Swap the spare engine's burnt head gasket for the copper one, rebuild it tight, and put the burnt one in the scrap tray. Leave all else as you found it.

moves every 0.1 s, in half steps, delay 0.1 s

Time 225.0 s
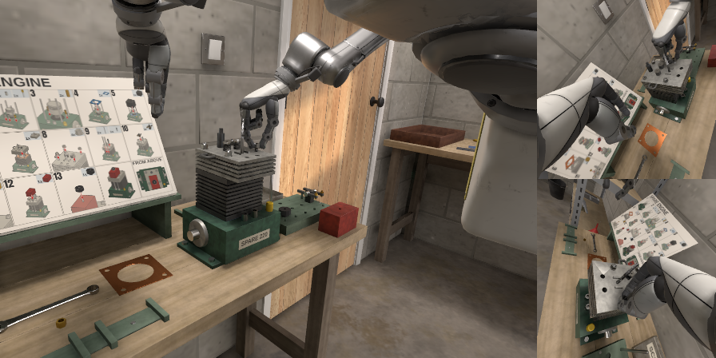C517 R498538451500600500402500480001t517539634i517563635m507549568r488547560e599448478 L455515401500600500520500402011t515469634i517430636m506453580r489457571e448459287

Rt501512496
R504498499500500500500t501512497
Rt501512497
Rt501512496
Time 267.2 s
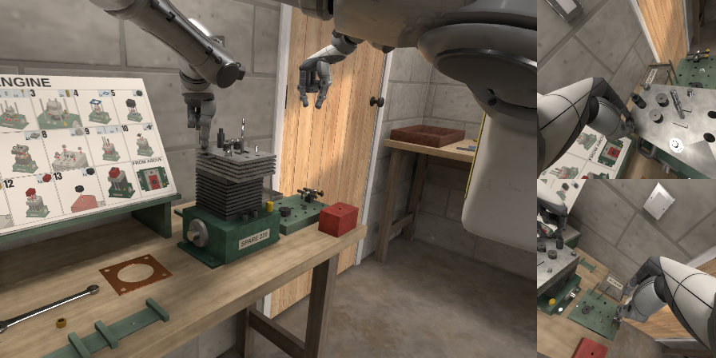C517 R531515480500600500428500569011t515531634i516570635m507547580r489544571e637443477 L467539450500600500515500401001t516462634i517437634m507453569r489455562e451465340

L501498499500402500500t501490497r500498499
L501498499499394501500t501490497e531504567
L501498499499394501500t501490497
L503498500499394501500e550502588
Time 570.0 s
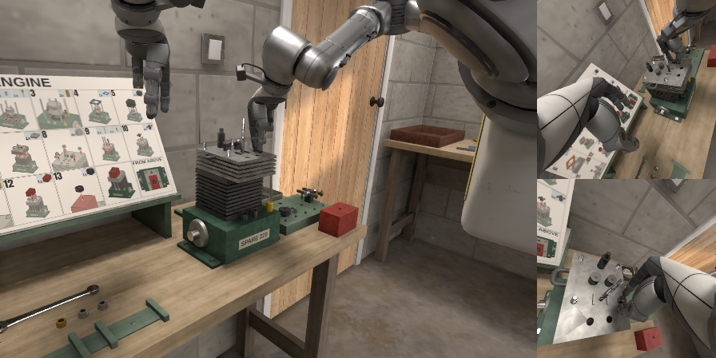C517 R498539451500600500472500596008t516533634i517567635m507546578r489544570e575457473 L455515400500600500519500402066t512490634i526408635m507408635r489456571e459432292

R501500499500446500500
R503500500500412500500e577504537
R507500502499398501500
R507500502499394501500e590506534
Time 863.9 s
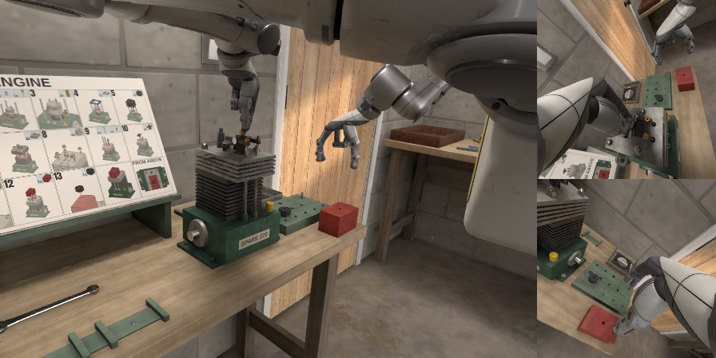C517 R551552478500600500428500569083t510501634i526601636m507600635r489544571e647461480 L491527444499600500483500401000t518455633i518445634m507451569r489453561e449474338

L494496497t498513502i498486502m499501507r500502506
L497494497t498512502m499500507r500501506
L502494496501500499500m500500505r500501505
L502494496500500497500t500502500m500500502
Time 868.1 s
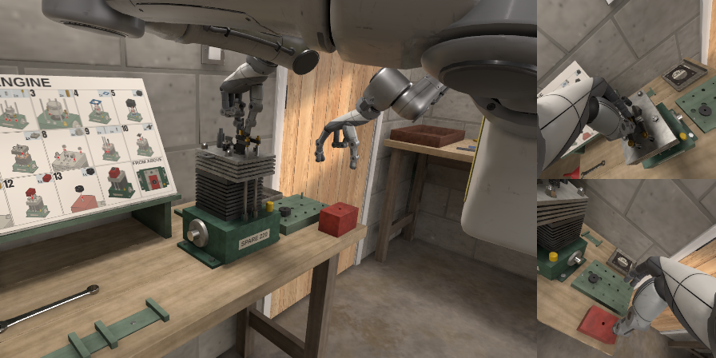C517 R551552479500600500428500569083t510501634i526601636m507600635r489544571e647461480 L489529444500600500572500430001t517462634i517437636m507453576r489457568e455477352

Lt501490497m500500497r500500497
L499498496500504500500t501490497m500500497r500499497
L499498496500524500500t501490497m500500497r500499497e491494481
L499498496500544500500t501490497m500500497
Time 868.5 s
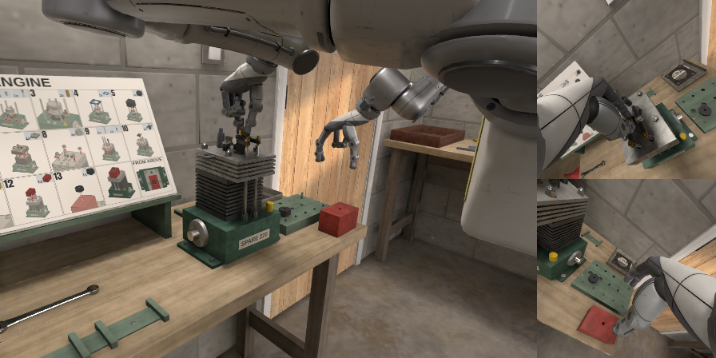C517 R551552479500600500428500569083t510501634i526601636m507600635r489544571e647461480 L489529444500600500571500430001t516462634i517437635m507453572r489456564e455477352

L497496494500556500500t501490497m500499497r500499498
L497496494500560500500t501490497
L497498494503560500500t501490497r500498499
L499498496503560500500t501490497
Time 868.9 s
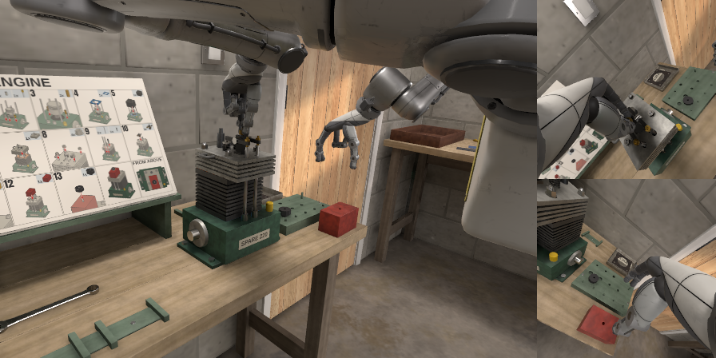C517 R551552478500600500428500569083t510501634i526601636m507600635r489544571e647461480 L490529444500600499541500409001t517462634i517437635m507452568r489455561e451476344

L497496497501560499500t501490497
L496496496501560499500t500491497e495484480
L497496497501560499500t500490497
L496496498500558500500t500490497
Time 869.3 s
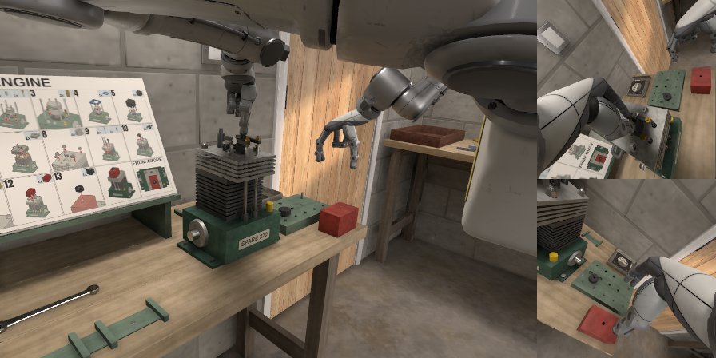C517 R551552478500600500428500569083t510501634i526601636m507600635r489544571e647461480 L490529443500600500498500400001t517462634i517438635m507452568r489453560e449475338

L496496498500558500500t500490497
L496496498501560499500t500490497i501510497
L496496498501560499500t500490497
L496496498500560500500t501490497
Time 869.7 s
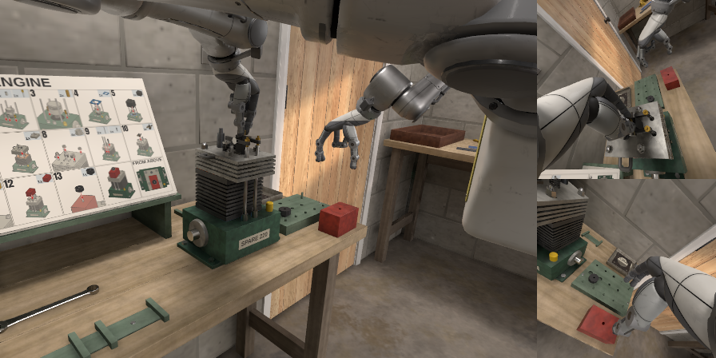C517 R551552478500600500428500569083t510501634i526601636m507600635r489544571e647461480 L490529443500600500457500410001t516462634i517438635m507452568r489453560e449473338

L497496500500560500500t500490497i502511496
L497496500500560500500t500490497
L497496500500560500500t500490497
L497496500500554500500t500492498i501508498
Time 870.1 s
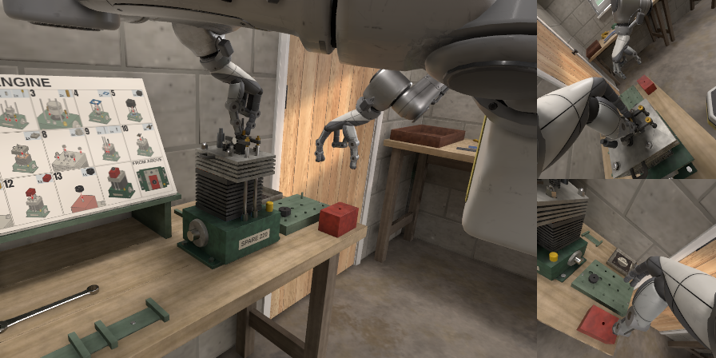C517 R551552478500600500428500569083t510501634i526601636m507600635r489544571e647461480 L489529443500600500423500437001t516462634i518438635m507452568r489453560e451478344

L499496501500532500500t500497499i500503499
L500498500500500500500t500501500i500500499
L499498499501454501500i500499500e485484467
L497498497501416501500
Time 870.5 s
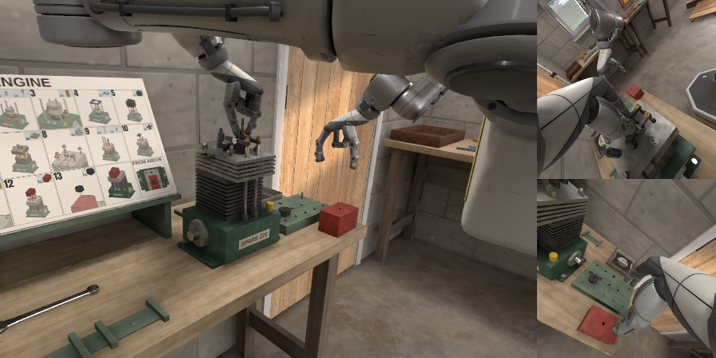C517 R551552478500600500428500569083t510501634i526601636m507600635r489544571e647461480 L489529443500600500411500455004t516464634i517437635m507452568r489453560e453481349

L499496496500402500500t500500499i500499500
L502496496501404499500t500502500i500498500
L503498497503404500500i499498499e492500477
L503498497503402500500i499498499m500500501
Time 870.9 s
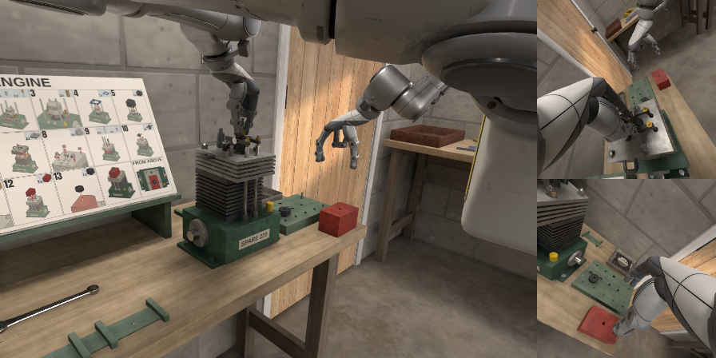C517 R551552478500600500428500569083t510501634i526601636m507600635r489544571e647461480 L489529443500600499455499410005t516465634i517435636m507452568r489453560e449472339

L503500497503398500500i499498500m500499504r500502505e502532517
L501498499504396502500t500501500m500500505r500503507
L501498499503394503500m500503506r500503507
L501496499501394501500t500499500m500502509r500501506e535500577
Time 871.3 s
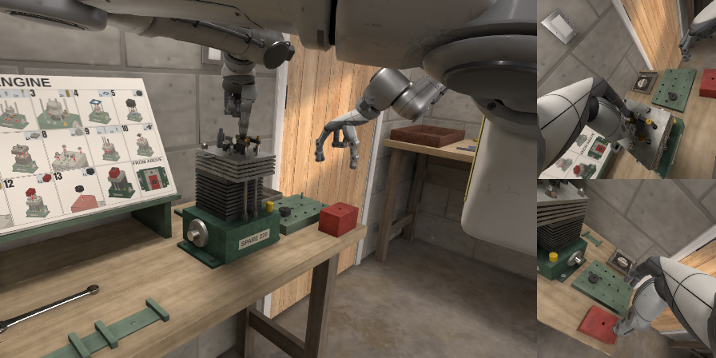C517 R551552478500600500428500569083t510501634i526601636m507600635r489544571e647461480 L489529443501600500527499404009t516466634i516432635m507451572r489456565e450477341

L501496499501426501500t501496500i501504500r500500504
L501496499500472503500t501495500i501505500
L499498496t501496500i501505500
L499498496500496503500t500501500i500505500
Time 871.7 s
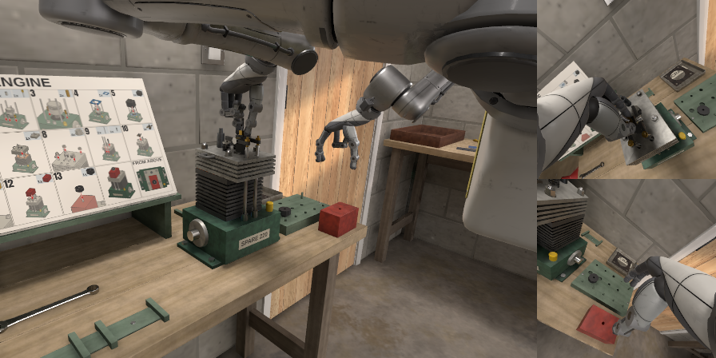C517 R551552479500600500428500569083t510501634i526601636m507600635r489544571e647461481 L489529444501600501571500429003t516464634i517435636m507454580r489457571e454477351

L500498497500498500500t500498499i500502499
L500498497500506500500t501494498i501506498m500500498r500500499
L500498497500536500500t501489497i501510496m500500496r500500497
L502498496500574500500t501488496i501511496e476502448
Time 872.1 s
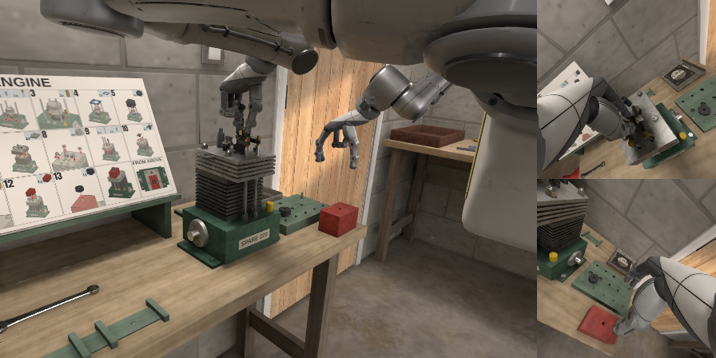C517 R551552478500600500428500569083t510501634i526601636m507600635r489544571e647461481 L489529444500600500570500429002t516463634i517437635m507453580r489456571e455477351

L499498496500598500500t501489497m500500496r500500497
L499498496501604499500t501489497m500500497r500500497
L499496496501604499500t501490497m500500497r500500497
L499496496501602499500t501490497m500500497r500500497
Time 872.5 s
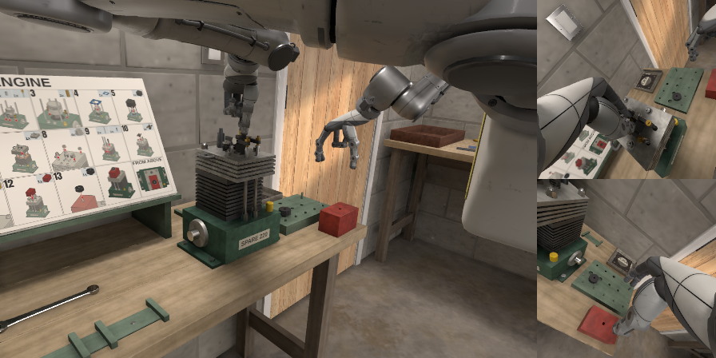C517 R551552478500600500428500569083t510501634i526601636m507600635r489544571e647461481 L489529443499600499515499401000t517462634i517437635m507453575r489456567e450477340

L497498497501600499500t500490497m500500497r500499497
L497496500501596499500t500490497m500500497r500499497
L499496499501598499500t500490497m500500497r500499497
L499496499500602497500t500490497m500499497r500499498
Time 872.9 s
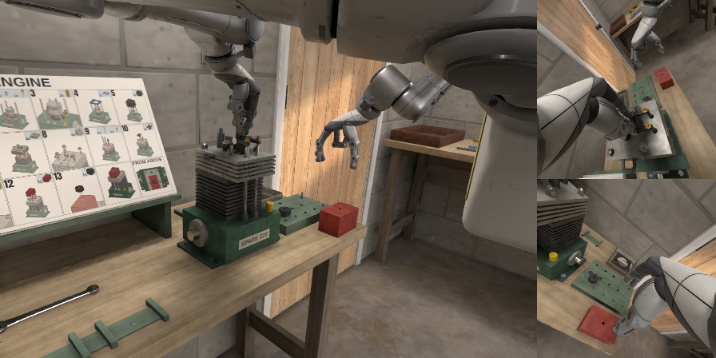C517 R551552478500600500428500569083t510501634i526601636m507600635r489544571e647461481 L489529443498600500445499416000t517462634i517437635m507453571r489456563e449475339

L501496499500586497500t500490497r500499499
L501496499500546497500t500490497m500499498r500498499
L501496499499514499500t500490497
Lt500490497
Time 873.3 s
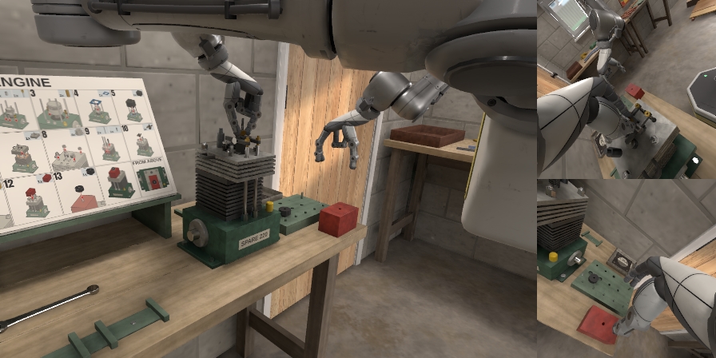C517 R551552479500600500428500569083t510501634i526601636m507600635r489544571e647461481 L489529443500600501409500458001t517462634i517438635m507452568r489454561e453481349

Lt500490497i502510497
L501496499500498500500t500494498i501506498
L500498497500494500500t500499500i500501500
L500498497500474500500t500501500i500499500
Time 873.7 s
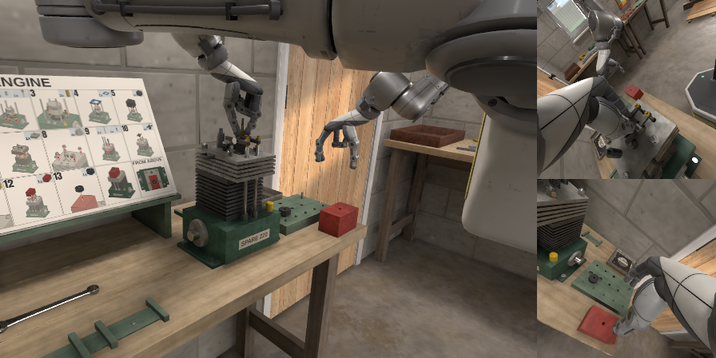C517 R551552478500600500428500569083t510501634i526601636m507600635r489544571e647461481 L489529443500600500409500459002t516462634i517438635m507452567r489453560e453481350

L500498497501436501500i500499500
L499498496501410501500i500499500e478460441
L500498494501402499500t500501500i500499500
L503498494501404499500t500502499i499498499e490480466
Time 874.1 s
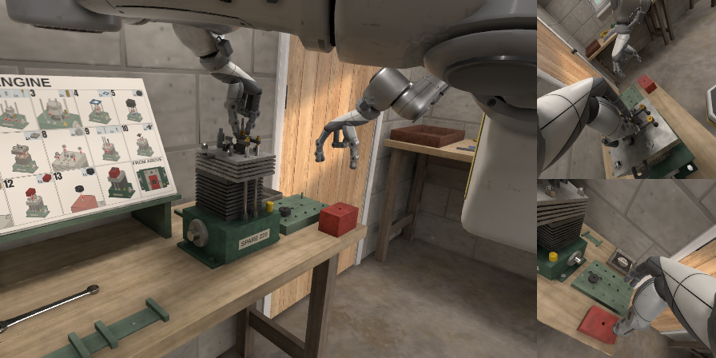C517 R551552478500600500428500569083t510501634i526601636m507600635r489544571e647461481 L489529444499600500432499426005t516464634i517435635m507452567r489453560e450476342

L504498496503402500500i499498499e492518483
L503500497503400500500t500501500
L501500499503398500500m500499504r500502504
L501500499501396501500t500501501i500499501m500501505r500501505
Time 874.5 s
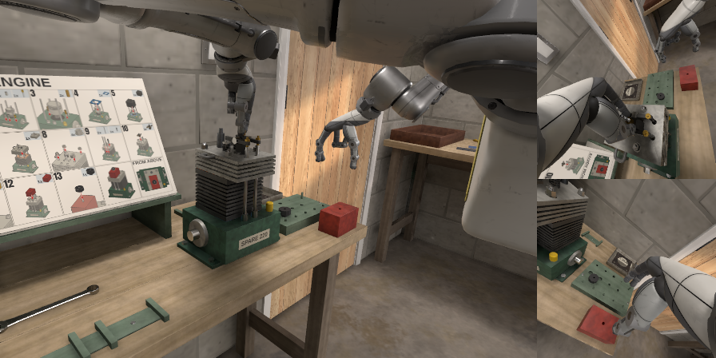C517 R551552478500600500428500569083t510501634i526601636m507600635r489544571e647461480 L489529443500600499497499400008t516466634i517433635m507452567r489453560e449476338

L501498499501394501500m499502508r500501506
L500498497501404501500t500499500m499501510r500502508
L500498497500446503500t501495500i500504500
Lt501495500i500506500
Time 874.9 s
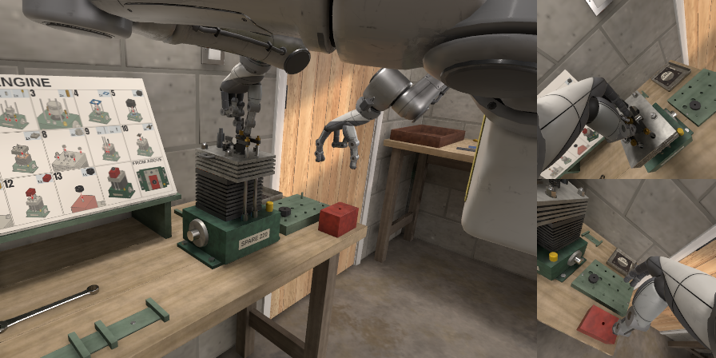C517 R551552478500600500428500569083t510501634i526601636m507600635r489544571e647461480 L489529444501600501565500424008t516467634i517431636m507453577r489455568e453478349

L499498496500496503500t501495500i501506500
L499498496499496501500t500500499i501506500
L500498497499500501500t500497499i500504499m500500499
L501498499500514500500t501492498i501508497m500500497r500500498
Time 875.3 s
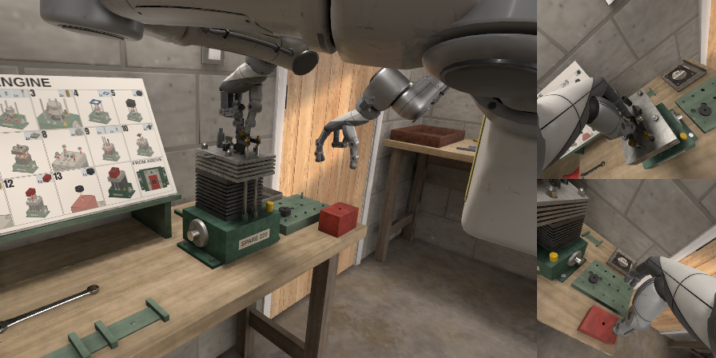C517 R551552478500600500428500569083t510501634i526601636m507600635r489544571e647461480 L489529443500600501571500430002t516463634i517436636m507453580r489457571e455478352

L502500496500552500500t501487496i502511495m500500496r500500497e481498460
L500498494500586500500t501488497r500500497
L500496494500602500500t501488496i502512496m500500497r500500497
L500498497501606499500t501489497m500500497r500500497e477492444
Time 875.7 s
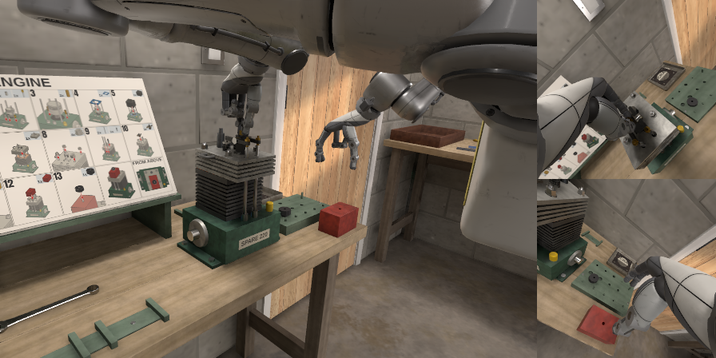C517 R551552478500600500428500569083t510501634i526601636m507600635r489544571e648462480 L489529443499600499544500410000t517461634i517437635m507452577r489456569e452477345

L500498497501604499500t501490497m500500497r500500497
L499498496501600499500t501489497m500500497r500500497
L497498497500598497500
L499498499500596497500t501489497m500500497r500499497
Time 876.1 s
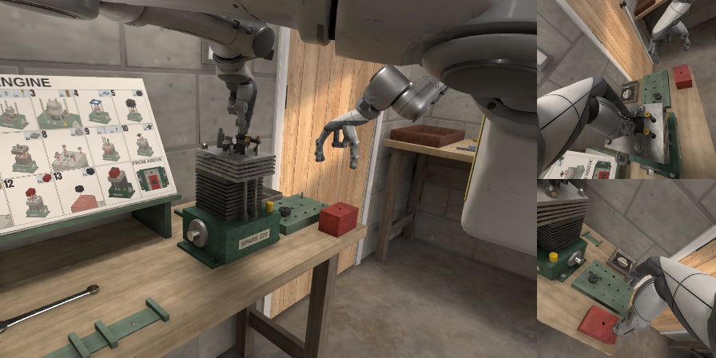C517 R551552478500600500428500569083t510501634i526601636m507600635r489544571e647461480 L489529443498600500471499404001t517461634i517437636m507452573r489456565e449474337

L499498499500598497500
L499498499500600497500t501490497i502510497m500500498
L501496499500570497500t500496499i500504499m500500501r500500501
L501498499499522499500t500501500i499500500r500501502
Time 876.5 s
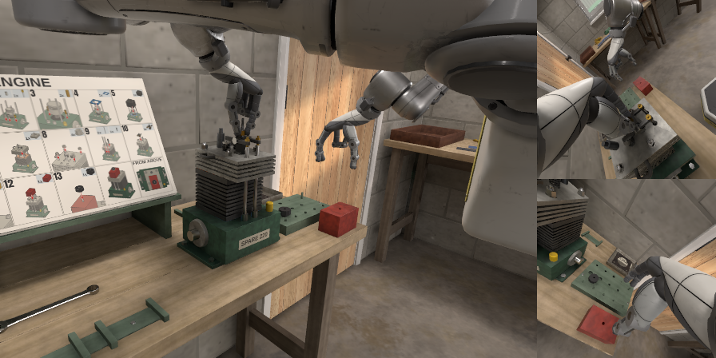C517 R551552478500600500428500569083t510501634i526601636m507600635r489544571e647461480 L489529443499600501415500447001t517461634i517437636m507452570r489455562e452479346

L500498497499466501500i500499500
L499498496499422501500t500500499i500499500
L500498494500404500500t500501500i500499500
L502498493501402499500t500502500i500498500
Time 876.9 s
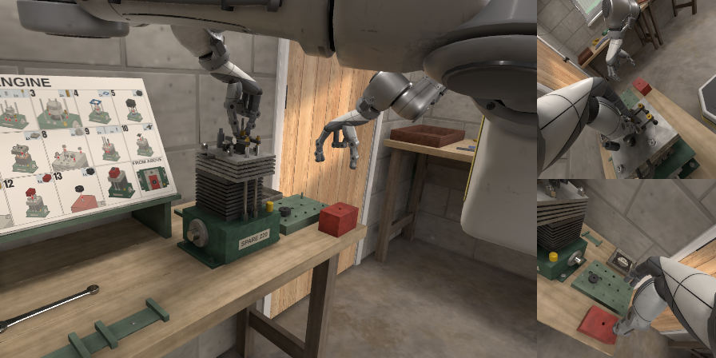C517 R551552478500600500428500569083t510501634i526601636m507600635r489544571e647461480 L489529444499600499425499434003t516463634i517436636m507452572r489456564e451478344

L503498494504402499500t499504500i499496499e491496473
L503498497503402500500e493528490
L501500499503400500500t500502500m500500501r500500501
L501500499503396500500i500499500m500501504r500500504
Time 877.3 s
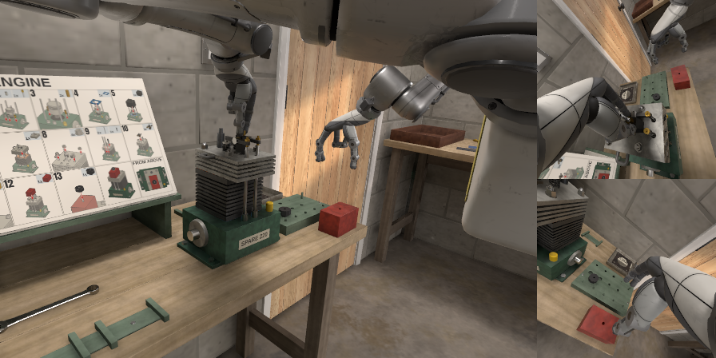C517 R551552478500600500428500569083t510501634i526601636m507600635r489544571e647461480 L489529443500600499486499401009t516467634i517432635m507452572r489456564e449475337

L501498499501394501500i500501500m500501505r500500505
L503498497501394501500t500499500i500501500m500500505r500500505e535502577
L501498499501418501500t501496500i500502500m500500505r500500504
L501498499t501495500i500504500
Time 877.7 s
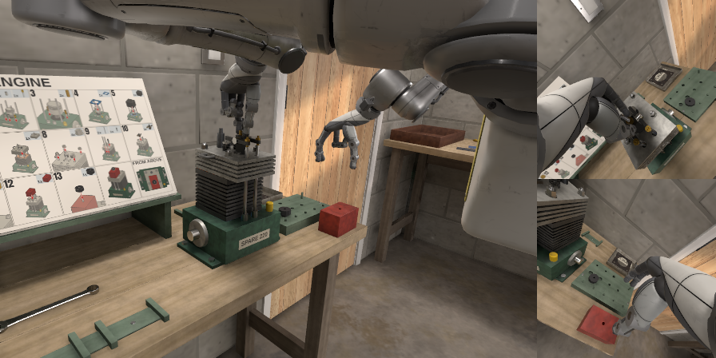C517 R551552478500600500428500569083t510501634i526601636m507600635r489544571e647461481 L489529443501600500558499418009t516467634i517431635m507453577r489457569e453478347

Lt501495500i500504500
L499498496500496503500t501496500i501504500
Lt500501500i501505500
L500498497499502501500t500497499i500503499
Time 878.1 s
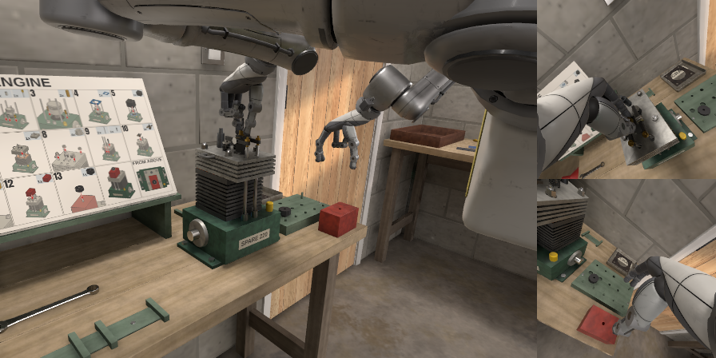C517 R551552478500600500428500569083t510501634i526601636m507600635r489544571e647461481 L489529444500600501571501430003t516463635i517435636m507453580r489457571e455478352

L500498497499528501500t501492498i501506498m500500498r500500498
L500500497500568500500t501488496i501510496m500500496r500500497e475498447
L500498494500596500500t501488496r500500497
L497498494500604500500t501488496i501510497m500500497r500500497
